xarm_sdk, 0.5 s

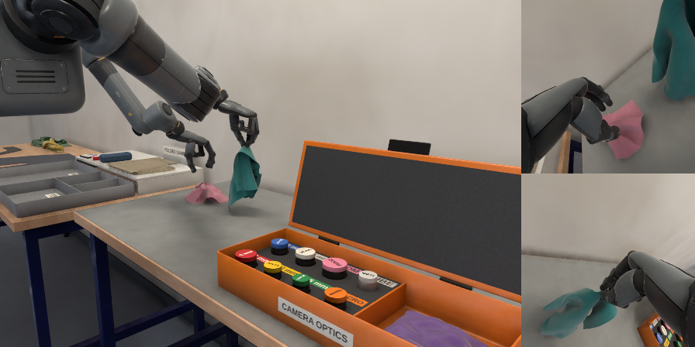R 651 39 227, 11 -10 -99, 73 -67 15, 0, tips 16 36 124, 24 49 125, 6 49 124, -14 43 56. L 628 246 127, 15 -2 -99, -98 11 -15, 42, tips 17 -18 123, 26 -76 124, 6 -76 125, -13 -40 67. Camera -159 -885 397, 67 71 -21, 73 -68 0
right.set_servo_cartesian([651.1, 39.0, 227.2, 171.5, -0.1, 47.3])
right.set_gripper_position(0)
right.move_thumb(15.8, 35.7, 124.1)
right.move_index(23.7, 49.2, 124.5)
right.move_middle(5.6, 48.8, 123.5)
right.move_ring(-13.5, 42.6, 56.1)
left.set_servo_cartesian([628.3, 245.6, 126.9, -171.5, -0.3, -96.5])
left.set_gripper_position(371)
left.move_thumb(16.6, -17.8, 123.4)
left.move_index(26.2, -76.2, 124.3)
left.move_middle(5.6, -76.3, 124.6)
left.move_ring(-13.1, -40.3, 67.0)

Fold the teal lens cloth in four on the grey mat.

right.set_servo_cartesian([626.7, 18.8, 170.4, 171.7, 0.0, 44.6])
right.move_thumb(18.8, 55.0, 117.0)
right.move_index(22.7, 40.2, 121.1)
right.move_middle(5.6, 42.5, 120.3)
right.move_ring(-13.3, 41.9, 56.7)
left.set_servo_cartesian([628.3, 245.5, 127.1, -171.5, -0.3, -96.5])
left.set_gripper_position(373)
left.move_thumb(16.7, -17.7, 123.3)
left.move_index(26.2, -76.2, 124.2)
left.move_middle(5.6, -76.2, 125.1)
left.move_ring(-13.3, -40.7, 66.9)
